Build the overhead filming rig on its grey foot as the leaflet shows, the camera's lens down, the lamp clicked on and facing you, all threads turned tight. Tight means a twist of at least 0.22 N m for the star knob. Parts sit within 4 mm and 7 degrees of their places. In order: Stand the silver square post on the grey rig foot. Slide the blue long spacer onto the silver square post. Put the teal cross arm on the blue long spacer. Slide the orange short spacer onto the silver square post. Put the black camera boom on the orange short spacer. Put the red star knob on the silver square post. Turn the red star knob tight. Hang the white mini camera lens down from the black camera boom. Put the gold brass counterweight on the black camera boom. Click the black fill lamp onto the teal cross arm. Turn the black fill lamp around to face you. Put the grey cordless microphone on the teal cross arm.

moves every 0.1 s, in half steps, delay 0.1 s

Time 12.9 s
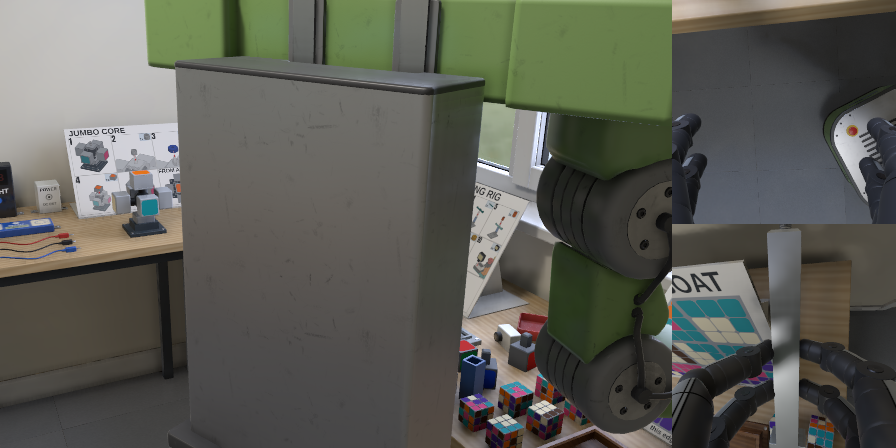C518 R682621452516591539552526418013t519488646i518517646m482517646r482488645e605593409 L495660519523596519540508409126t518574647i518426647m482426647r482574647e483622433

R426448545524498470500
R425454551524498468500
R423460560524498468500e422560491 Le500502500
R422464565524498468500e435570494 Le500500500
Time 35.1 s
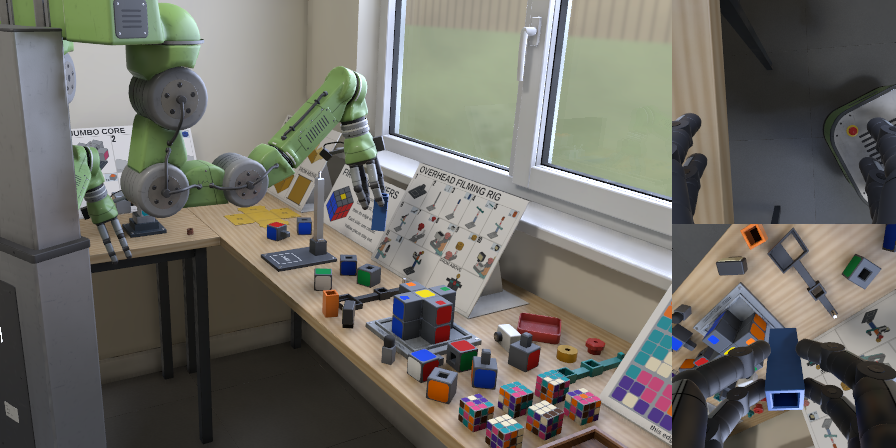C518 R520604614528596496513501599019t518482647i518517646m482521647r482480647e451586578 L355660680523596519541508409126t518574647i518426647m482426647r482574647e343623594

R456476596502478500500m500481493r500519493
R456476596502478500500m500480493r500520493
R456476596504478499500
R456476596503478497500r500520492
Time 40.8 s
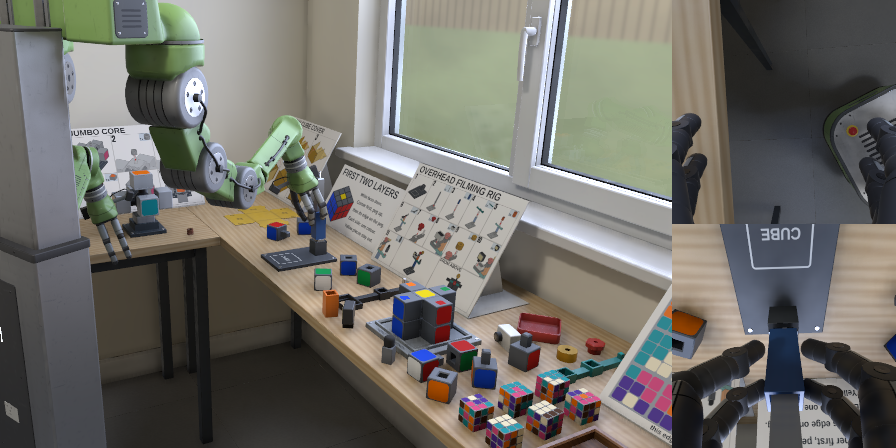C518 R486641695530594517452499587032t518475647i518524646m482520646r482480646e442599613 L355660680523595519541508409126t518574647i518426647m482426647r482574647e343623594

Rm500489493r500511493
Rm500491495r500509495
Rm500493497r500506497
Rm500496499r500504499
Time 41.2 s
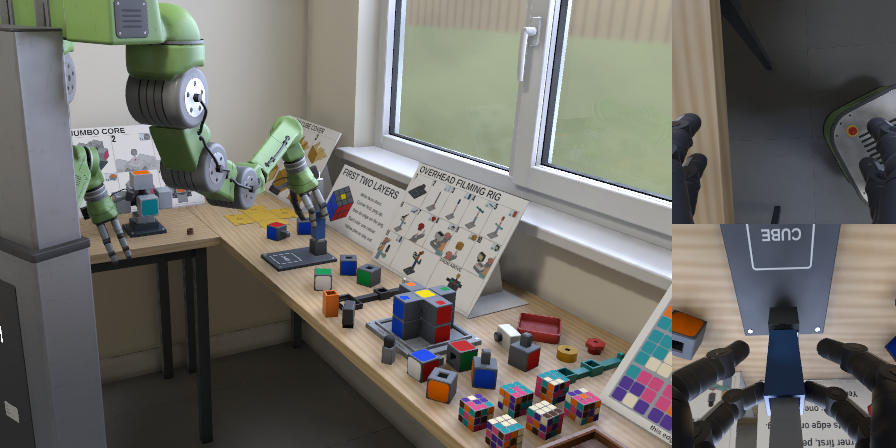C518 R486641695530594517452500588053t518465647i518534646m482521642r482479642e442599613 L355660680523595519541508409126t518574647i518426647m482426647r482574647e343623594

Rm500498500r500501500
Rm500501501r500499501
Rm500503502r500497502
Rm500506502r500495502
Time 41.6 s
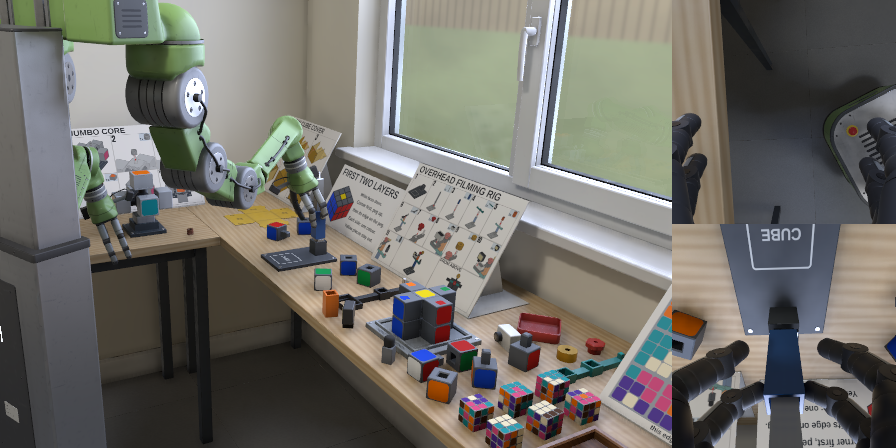C518 R486641695530594517452500587053t518465647i518535646m482522643r482478643e442599613 L355660680523595519541508409126t518574647i518426647m482426647r482574647e343623594

Rm500508503r500491503
Rm500510502r500490502
hold
hold
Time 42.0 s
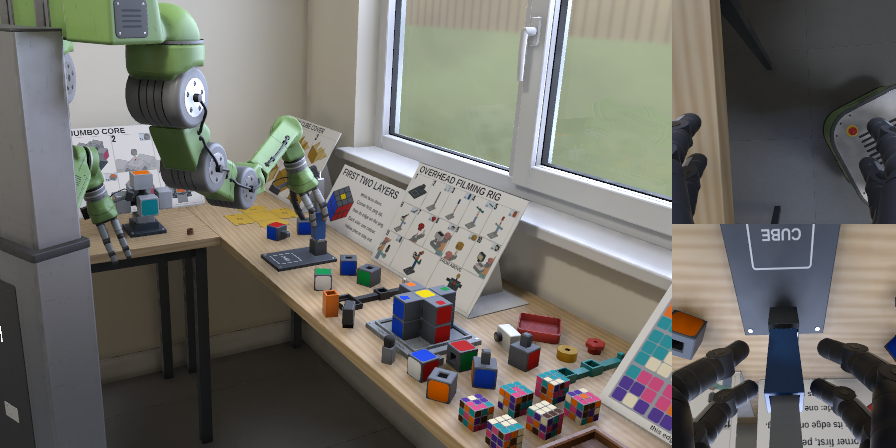C518 R486641695530594517452500588053t518465647i518535646m482531646r482468646e442599613 L355660680523595519541508409126t518574647i518426647m482426647r482574647e343623594

Rm500503500r500498500
hold
hold
R495480495t500497500i500504500m500503500r500496500
R488460490
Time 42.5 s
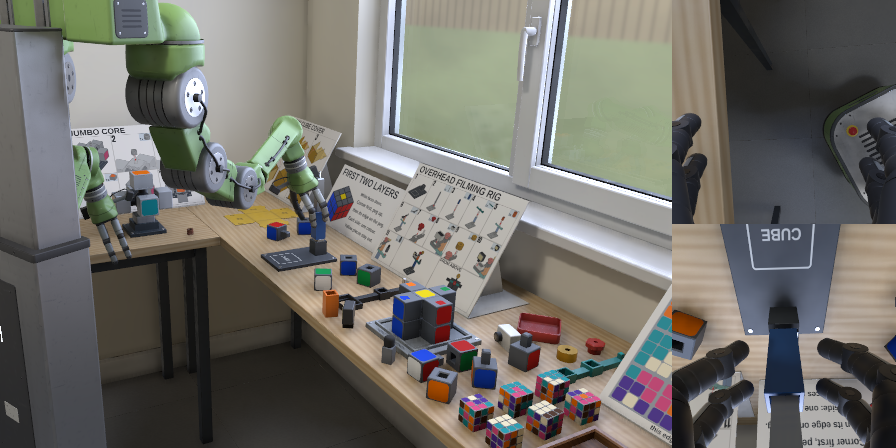C518 R486640694530594517452500587055t518465647i518535646m482535646r482465646e442599613 L355660680523596519541508409126t518574647i518426647m482426647r482574647e343623594

R479446480i500503500
R478446466
R485458450
R495476433498500502500
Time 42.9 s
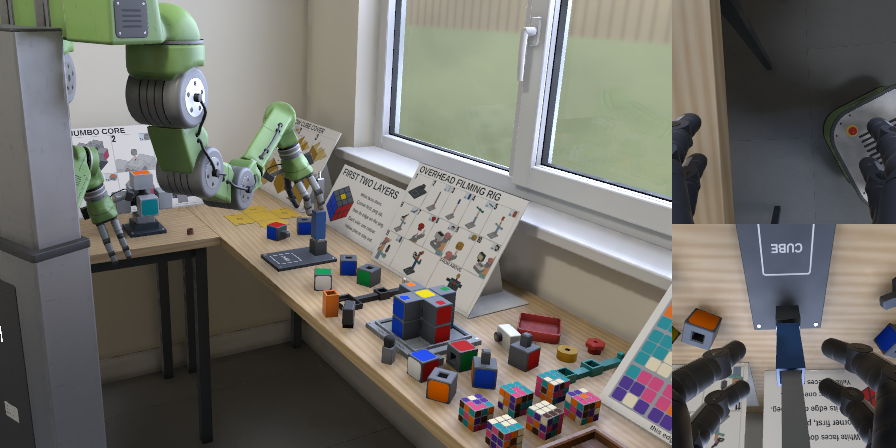C518 R482630690530594518451499587059t518462647i518538646m482537646r482462646e441599611 L355660680523595519541508409126t518574647i518426647m482426647r482574647e343623594

R517490418497500505500
R537496408494500508500
R548498405492502512500
R555498406491502514500
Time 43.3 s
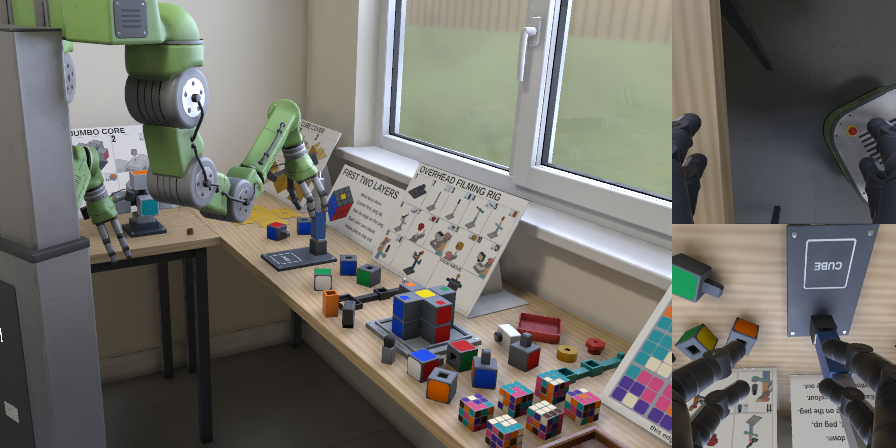C518 R487628672526595516451499587059t518462647i518538646m482537646r482462646e441603601 L355660680523595519541508409126t518574647i518426647m482426647r482574647e343623594

R557500407491502514500
R558500409491500514500
R558500409491500514500
R558498409491502514500e525466464 Le500502500
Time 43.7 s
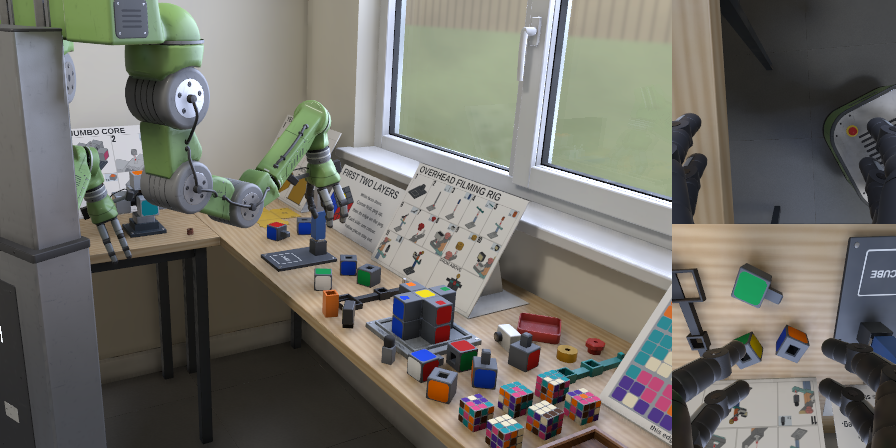C518 R498628653516598511451499587059t518462647i518538646m482537646r482462646e447602593 L355660680523595519541508409126t518574647i518426647m482426647r482574647e343623594

R560498411490502512500e523454466 Le500504500
R560498413490500512500e526452470 Le500504502
R561494417490500512500e532454477 Le500504502
R561492423492502512500e537454483 Le500504502
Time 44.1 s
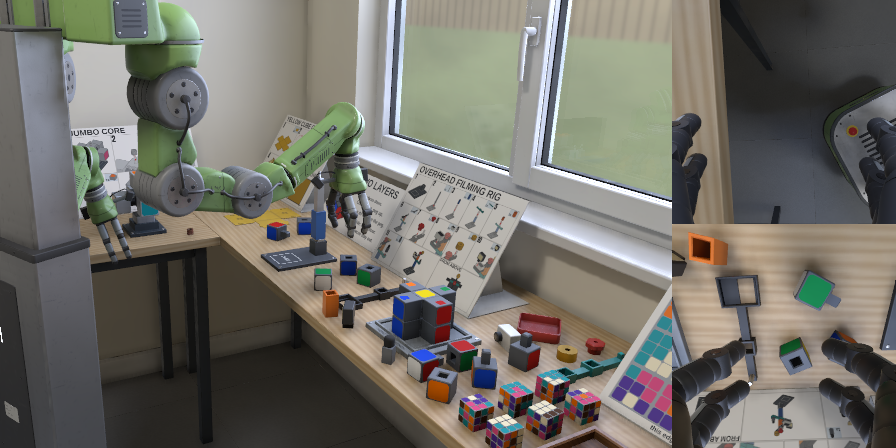C518 R511628634506600504452499588059t518462647i518538646m482537646r482462646e452594585 L355660680523595519541508409126t518574647i518426647m482426647r482574647e343623594

R550490442494502510500e532458489 Le500496500
R534492460495500505500
R516494480497500503500
hold
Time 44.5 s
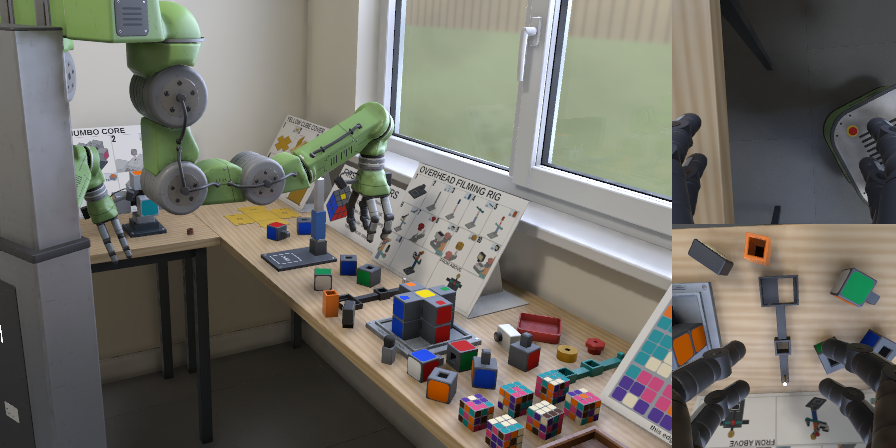C518 R521627623499600501453499588059t518462647i518538646m482537646r482462646e459586582 L355660680523596519541508409126t518574647i518426647m482426647r482574647e343623594

hold
hold
hold
hold
hold
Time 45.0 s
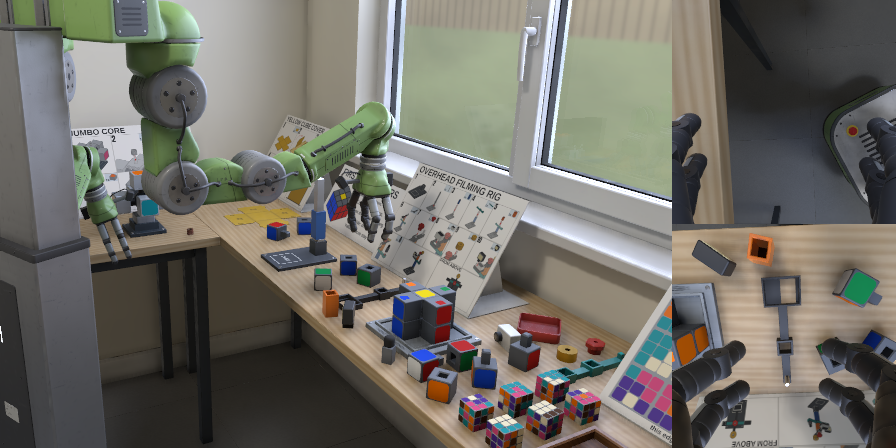C518 R521626623499600500453500588059t518462647i518538646m482537646r482462646e459585582 L355660680523596519541508409126t518574647i518426647m482426647r482574647e343623594

R498500500
hold
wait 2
B501498500
B505489500
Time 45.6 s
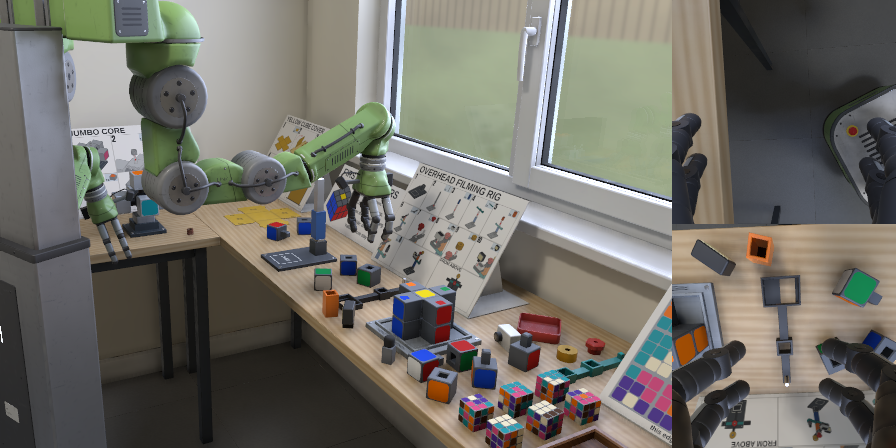C518 R521627623499600500453500588059t518462647i518538646m482537646r482462646e459585583 L355660680523595519541508409126t518574647i518426647m482426647r482574647e343623594

B510477500
B515465500
B519455499
B522446499
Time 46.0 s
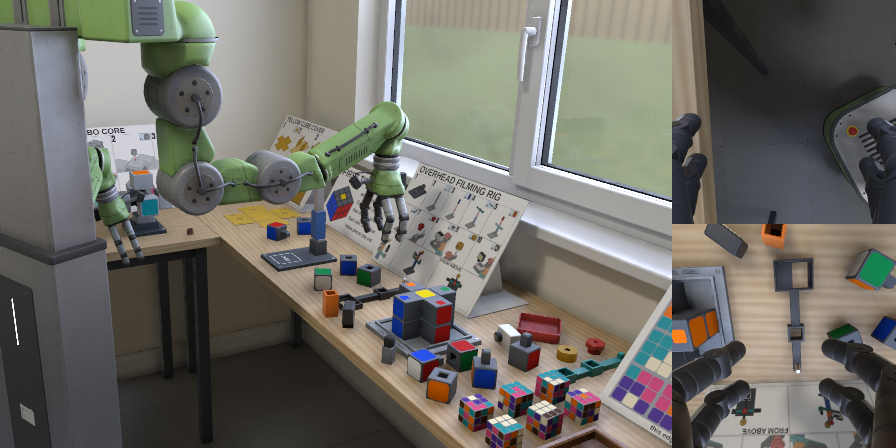C518 R531626621500600500453500588059t518462647i518538646m482537646r482462646e469586581 L366660677523595519541508409126t518574647i518426647m482426647r482574647e352623592

B523442499
B524441499
B524443499
B522447500
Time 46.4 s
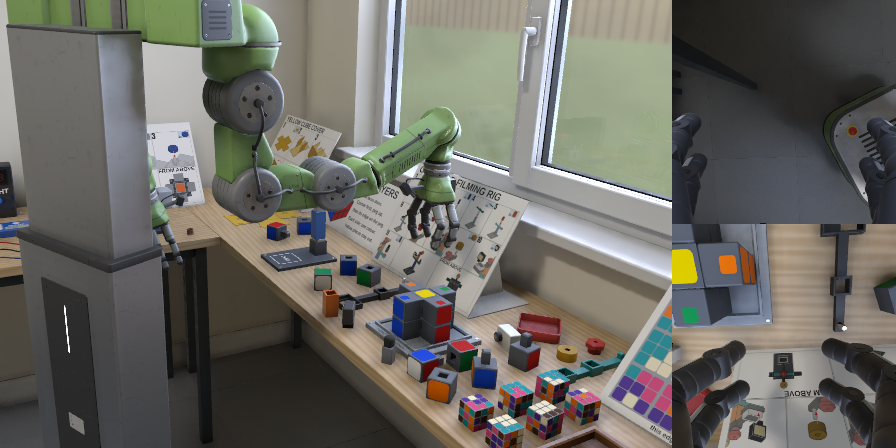C518 R559627613499600500453500588059t518462647i518538646m482537646r482462646e494586574 L393660671523596519541508409126t518574647i518426647m482426647r482574647e378623586

B519453500
B516462500
R494494499 B511473499
R492494502500500498500 B506485500
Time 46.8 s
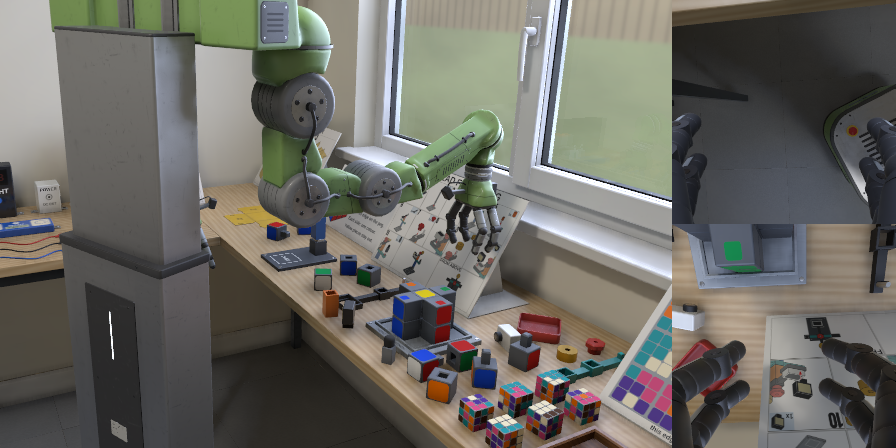C518 R579627608499600500453499588059t518462647i518538646m482537646r482462646e515585569 L414660666523596519541508409126t518574647i518426647m482426647r482574647e399623581

hold
hold
hold
hold
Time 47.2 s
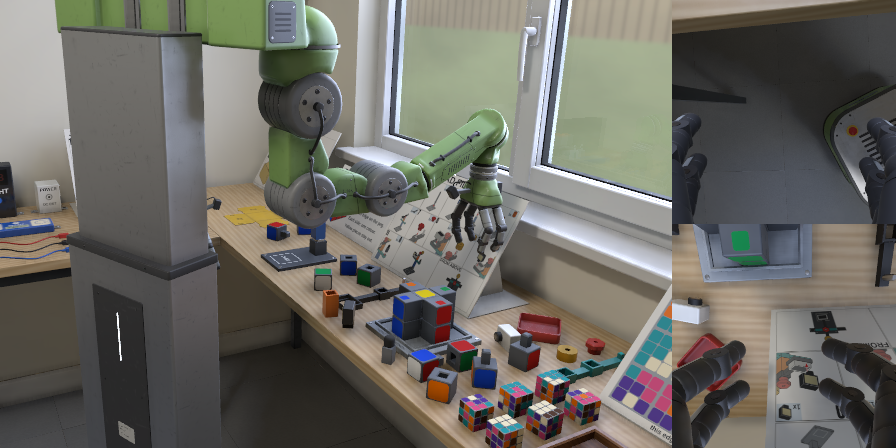C518 R580626608500600500453500588059t518462647i518538646m482537646r482462646e519585568 L415660665523595519541508409126t518574647i518426647m482426647r482574647e403623580

hold
R515508484
R524512468
R538518449
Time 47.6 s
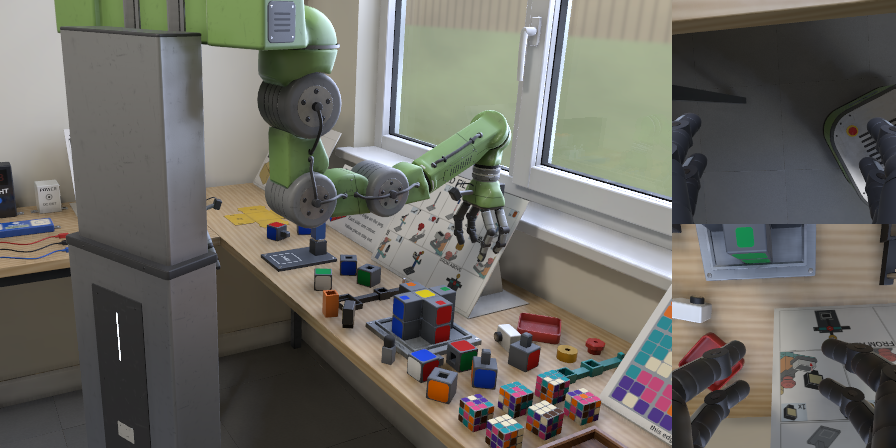C518 R582628606499600500453500588059t518462647i518538646m482537646r482462646e519586567 L415660665523596519541508409126t518574647i518426647m482426647r482574647e403623580

R549522436
R557526426
R558530421
R556530420
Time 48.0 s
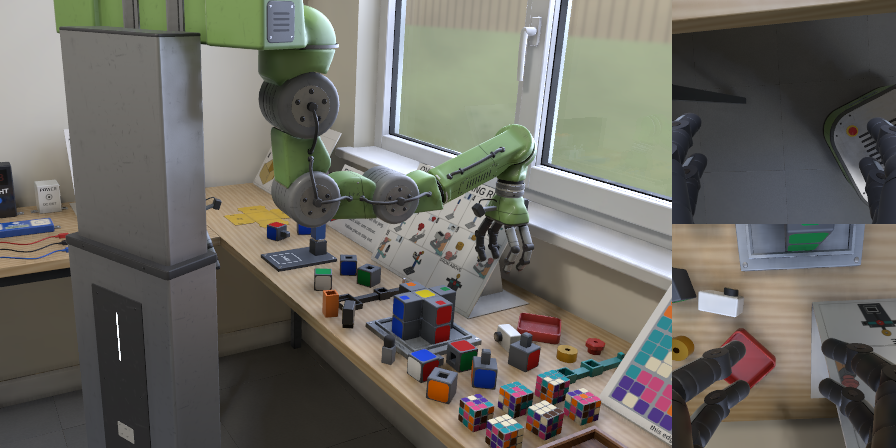C518 R593633592499600500453499588059t518462647i518538646m482537646r482462646e524588563 L415660665523595519541508409126t518574647i518426647m482426647r482574647e403623580

R552528419
R547528416
R542530413
R536530412
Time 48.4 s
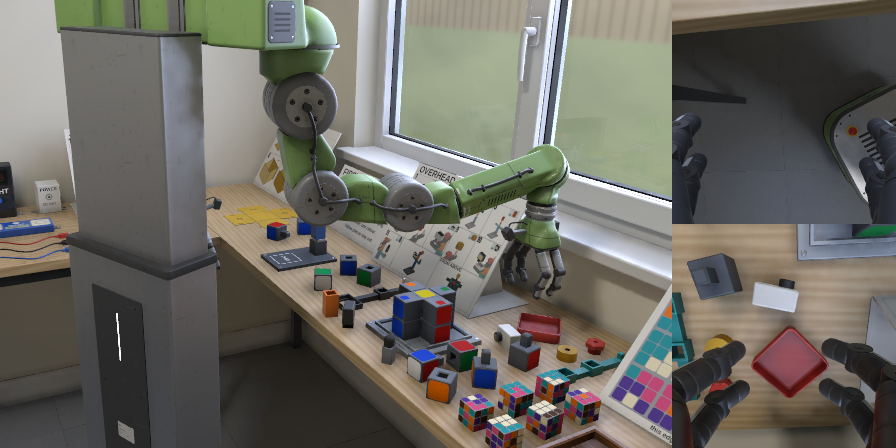C518 R605640575499600500453499588059t518462647i518538646m482537646r482462646e531589557 L415660665523595519541508409126t518574647i518426647m482426647r482574647e403623580

R533530411
R531530409
R529530410
R529528411
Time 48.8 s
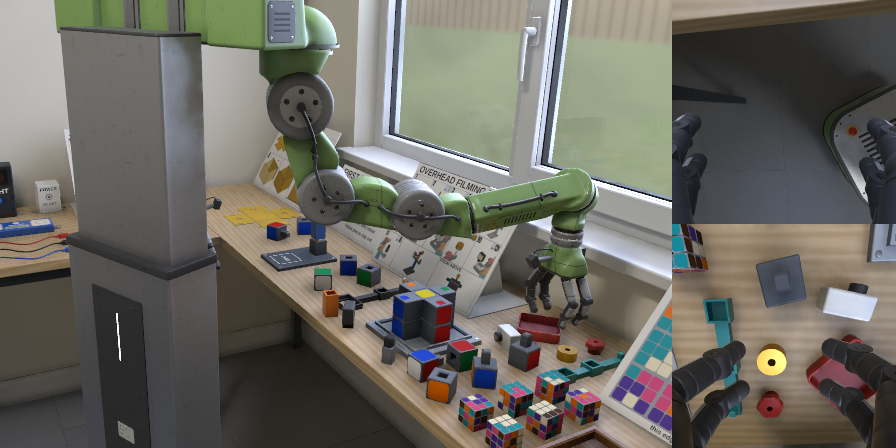C518 R612647556499600500453499588059t518462647i518538646m482537646r482462646e536590549 L415660665523595519541508409126t518574647i518426647m482426647r482574647e403623580

R526526416
R520520434
R512514454e512494481
R505506478e504494491
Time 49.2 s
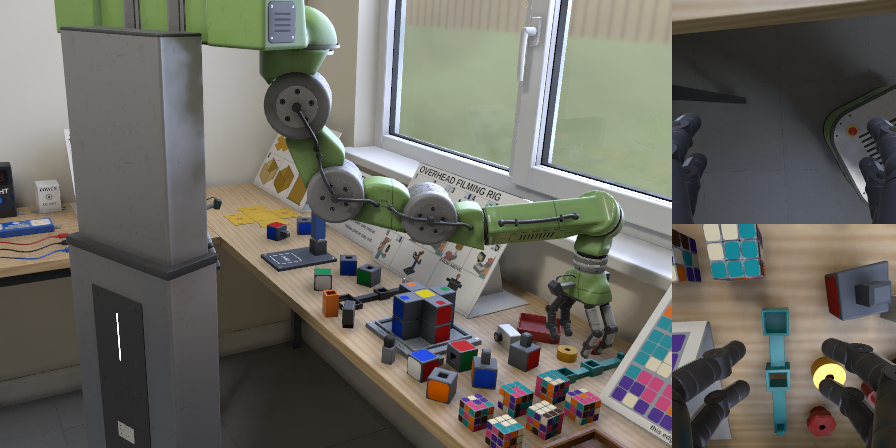C518 R618652540499600500453499588059t518462647i518538646m482537646r482462646e541590542 L415660665523595519541508409126t518574647i518426647m482426647r482574647e403623580

Re500498498
hold
hold
hold
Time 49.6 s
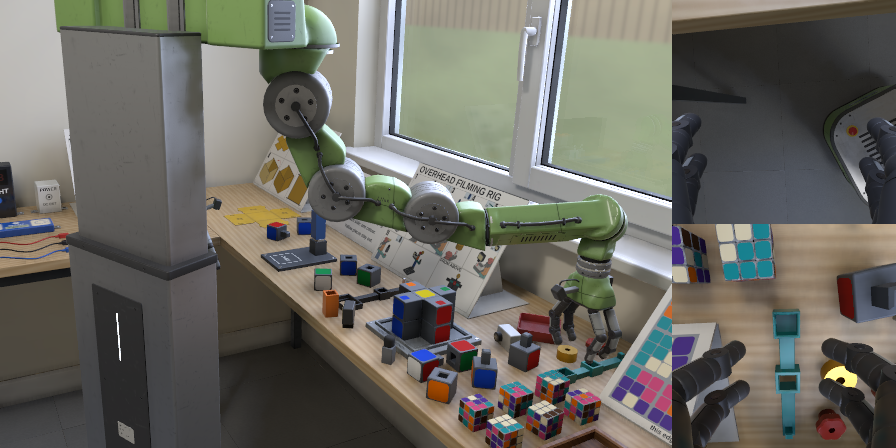C518 R618653538500600500453500588059t518462647i518538646m482537646r482462646e542589541 L415660665523596519541508409126t518574647i518426647m482426647r482574647e403623580

hold
R496516499t500505500i500495500m500495500r500505500e498516500 Le499512504
R494534501
R492546502t500505500i500495500
R495546503t500505500i500495500m500495500r500505500
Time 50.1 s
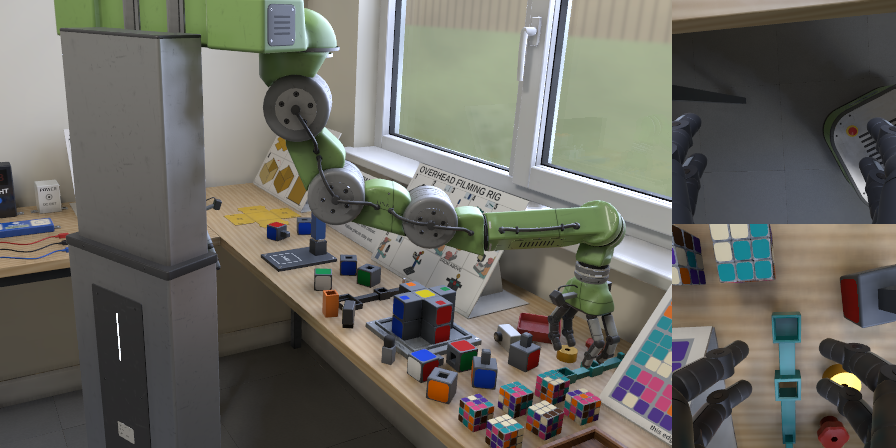C518 R618657538499600500453500588053t518466647i518535646m482534646r482465646e541592541 L415660665523595519541508409126t518574647i518426647m482426647r482574647e403624580

R494542501t500505500i500495500r500505500
R496528501t500505500i500495500m500496500
R498514498t500505500i500495500m500496500r500504500
R498506500t500505500i500495500m500496500r500504500
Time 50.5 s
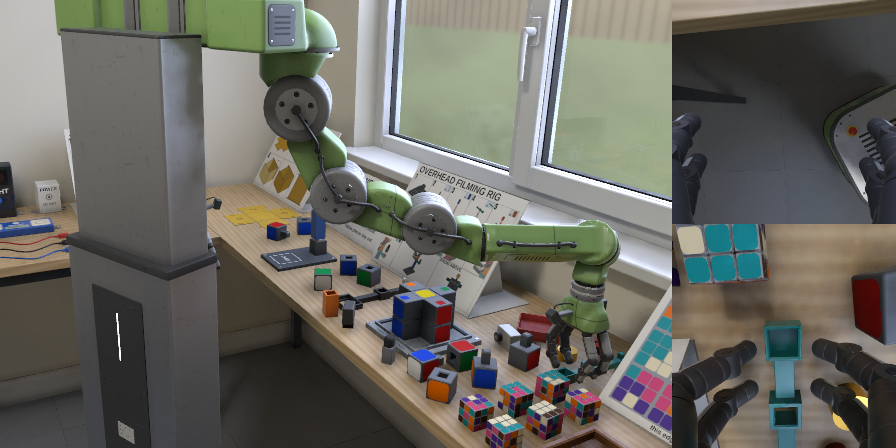C518 R617666539499600500453500588042t518472647i518529646m482530646r482470646e541595541 L415660665523596519541508409126t518574647i518426647m482426647r482574647e403624580

Rt500505500i500495500m500496500r500504500
R498500500t500505500i500495500m500496500r500504500
R498502498t500505500i500495500m500496500r500504500
Rt500505500i500495500m500496500r500504500
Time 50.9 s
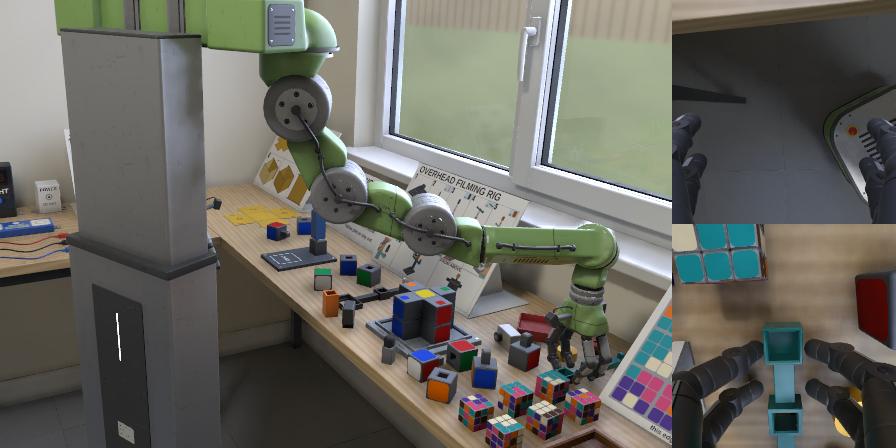C518 R617667539500600500453500588029t518478647i518524646m482525646r482475646e541595541 L415660665523596519541508409126t518574647i518426647m482426647r482574647e403624580

R498502498t501500500i500501500m500496500r500504500
Rt500499500m500496501r500504501
Rm500496501r500504501
Ri500499500m500495500r500505500
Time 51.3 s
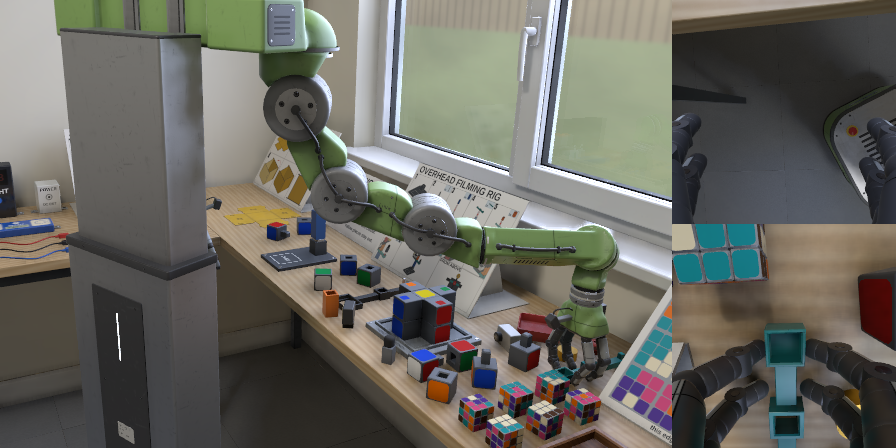C518 R617668539500600500453500588028t519480647i518523647m482520646r482479646e541595541 L415660665523596519541508409126t518574647i518426647m482426647r482574647e403624580

R496500501m500494500r500506500
Rm500494500r500506500
Rm500494500r500505500
Rt500507497i500491497m500491496r500509496
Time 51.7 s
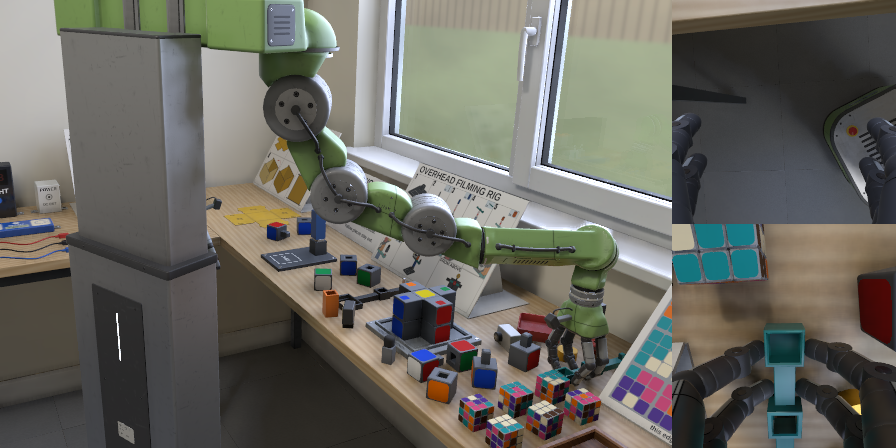C518 R617667539500600500453500588028t518479647i518523647m482516647r482484647e541595541 L415660665523596519541508409126t518574647i518426647m482426647r482574647e403624580

R498496498t500520492i500474489m500474486r500526486
R498478498t500529485i500460478m500461474r500539474
R496456501500500498500t500531483i500457475m500458471r500542471
R488438511501496496500r500541472
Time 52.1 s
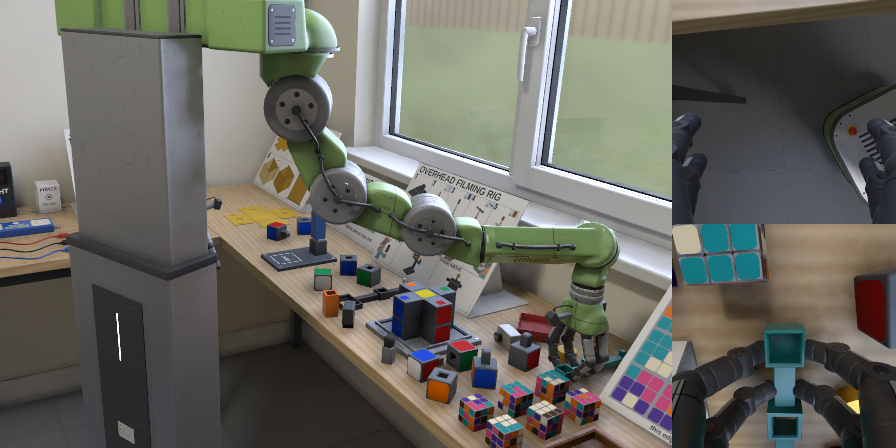C518 R617663539500600500453500588022t518482646i518520646m482514646r482487646e540595541 L415660665523596519541508409126t518574647i518426647m482426647r482574647e403624580

R475430524505490495500t500530484
R459428544506482492500
R445432557508476492500
R437436565508472490500
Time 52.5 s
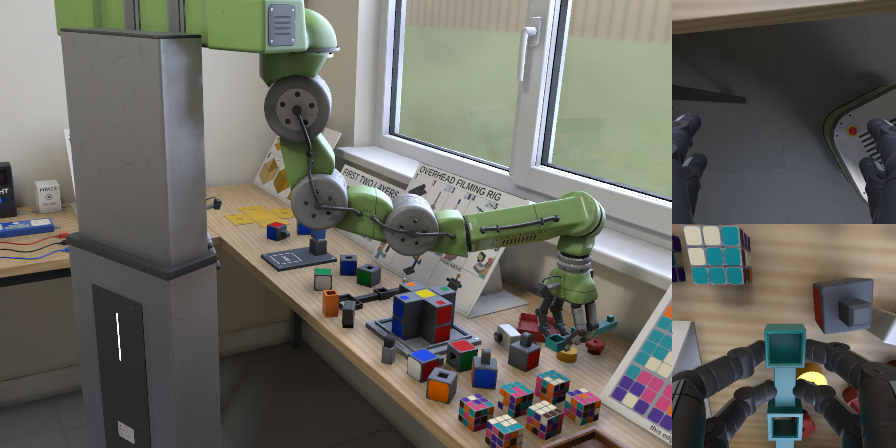C518 R611651545505600503445500584022t518482645i518520645m482514646r482487646e533596543 L415660665523596519541508409126t518574647i518426647m482426647r482574647e403624580

R435438568508470490500
R438438569508472490500
R438438569508472490500
R438440571506472490500
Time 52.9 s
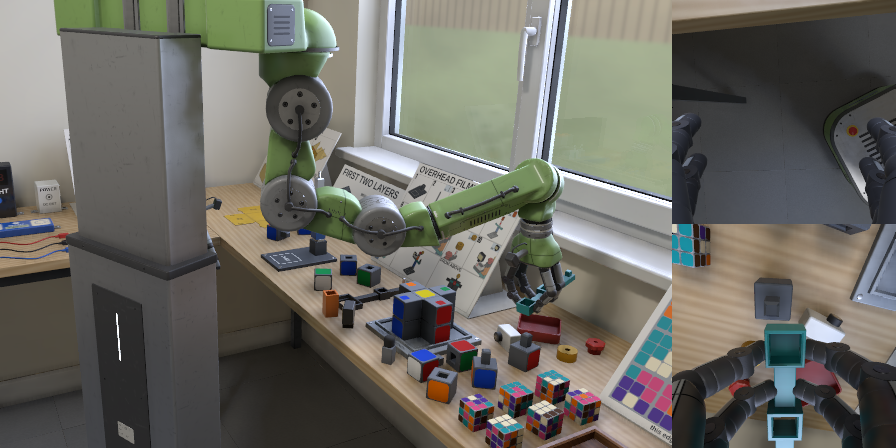C518 R598638560513599510429501571022t518482645i518520645m482514646r482487646e519598546 L415660665523596519541508409126t518574647i518426647m482426647r482574647e403624580

R441442575504472491500e452486513 Le500502500
R444446580502472491500
R447448584502472491500
R452450587502472491500
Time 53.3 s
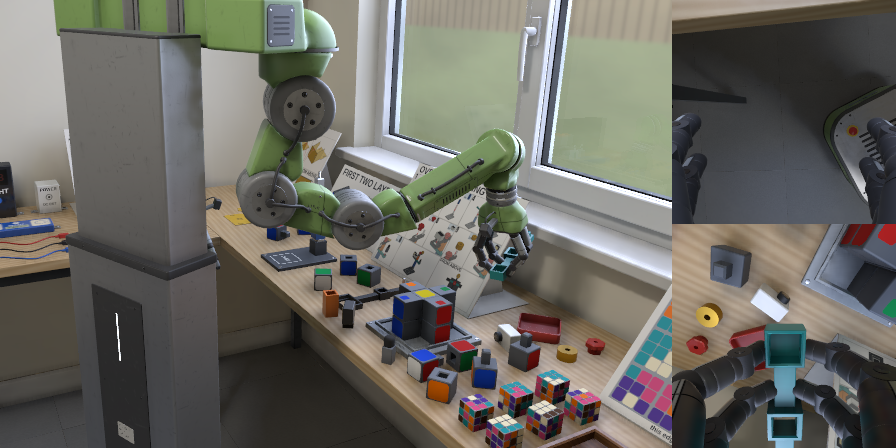C518 R585624579518597516415507553022t518482645i518520645m482514646r482487646e506596550 L415660665523596519541508409126t518574647i518426647m482426647r482574647e403624580

R455452590500472492500
R459456593498472492500
R462458595497472495500
R464460596497472495500e510482537
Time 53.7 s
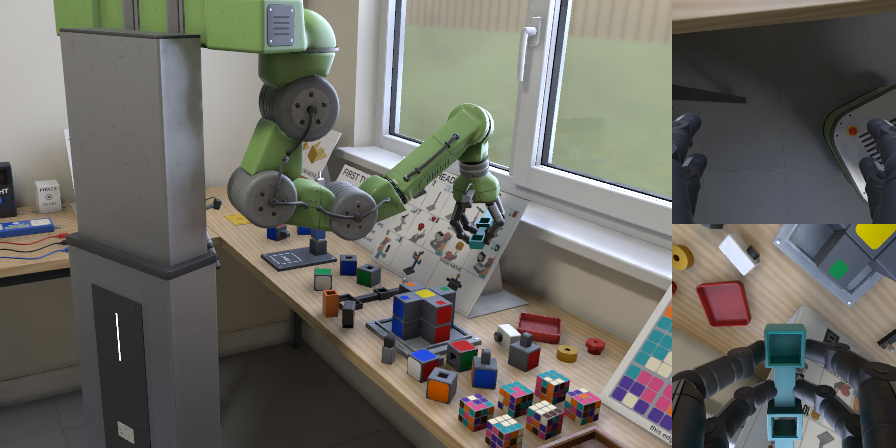C518 R577616596521596518408513537022t518482645i518520645m482514646r482487646e504593554 L415660665523596519541508409126t518574647i518426647m482426647r482574647e403624580

R468462597497472497500e515482542
R471466599495474497500
R471466601493474497500
R467468600494472499500
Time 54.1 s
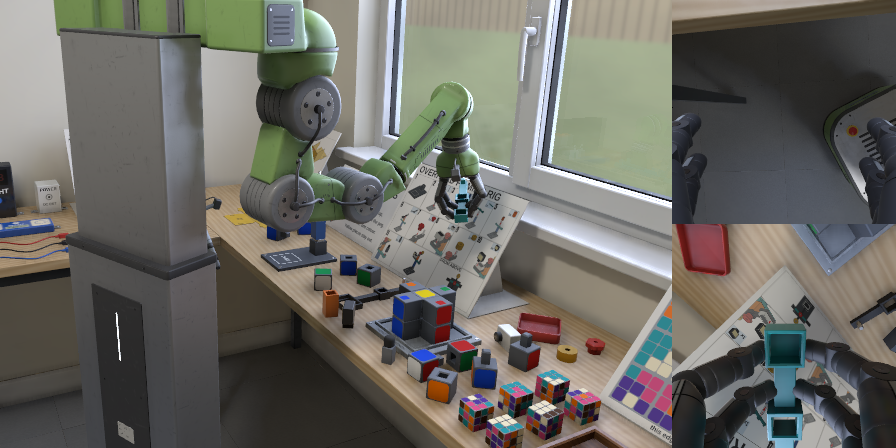C518 R570608620519597517403517515022t518482645i518520645m482514646r482487646e508586566 L415660665523596519541508409126t518574647i518426647m482426647r482574647e403624580

R462468597494472499500
R455472594492472502500
R447474592492474502500
R440476587493474504500i500458475r500540474e494454555 Le500500502
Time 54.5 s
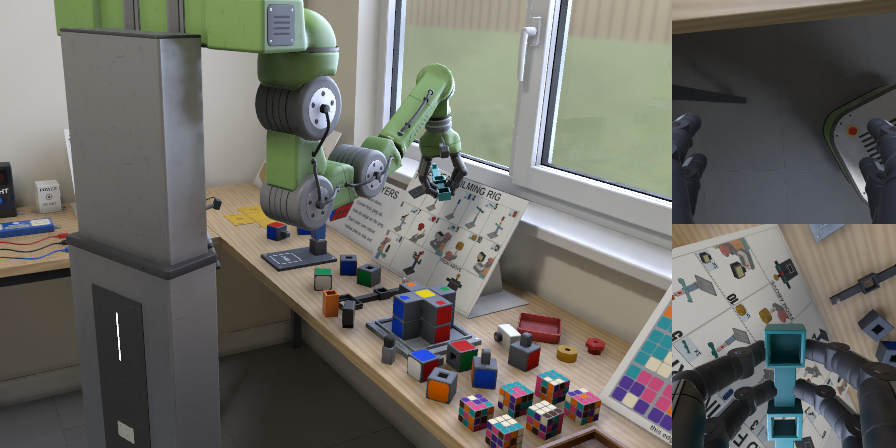C518 R562603638515598514401516496022t518482645i518520645m482514646r482487646e510579576 L415660665523596519541508409126t518574647i518426647m482426647r482574647e403624580

R432478583491472504500
R425482578491472506500
R420484573491472506500
R416486566490472508500
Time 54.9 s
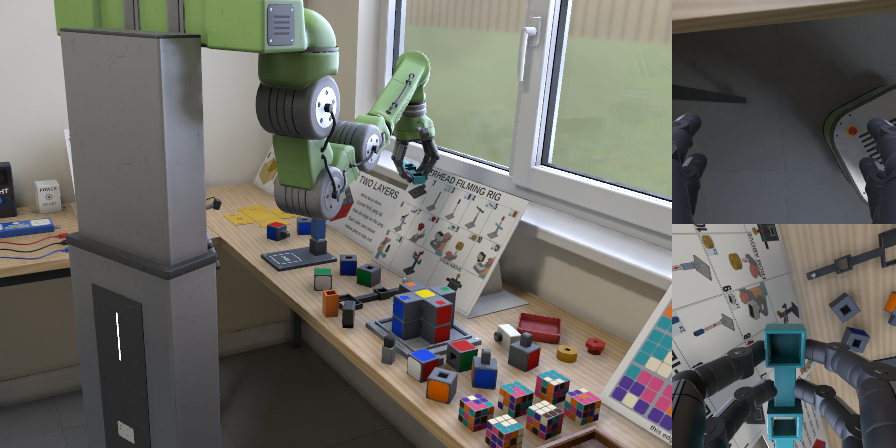C518 R545599658509599508404511472022t518482645i518520645m482514646r482487646e507567591 L415660665523596519541508409126t518574647i518426647m482426647r482574647e403624580

R411488561490472510500
R408490555492474510500
R405492552494476510500e472466541 Le500502502
R404494548497484507500
